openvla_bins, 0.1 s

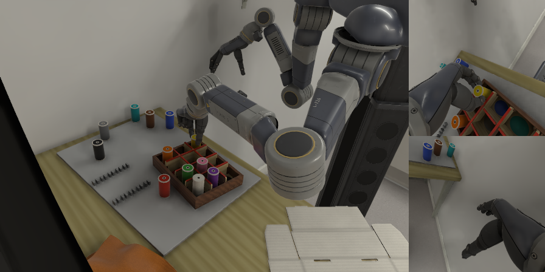R 90 -250 1269, -5 82 57, -100 -6 1, 96, tips 15 -12 123, 21 106 124, 4 106 125, -13 107 122, -28 104 102. L -24 3 960, -5 82 57, 26 56 -79, 22, tips 15 -27 124, 24 -63 125, 6 -64 126, -10 -42 56, -22 -42 50. Base. Camera 627, 5 -82 -57

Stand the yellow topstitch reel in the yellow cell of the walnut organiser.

128 128 128 128 128 128 255 128 128 128 128 128 128 128 128 128 128 128 128 128 128 128 128 128 128 128 128 128 19 128 128 128 128 128 128 128 128 128 128 128 128 128 128 128 128 128 128
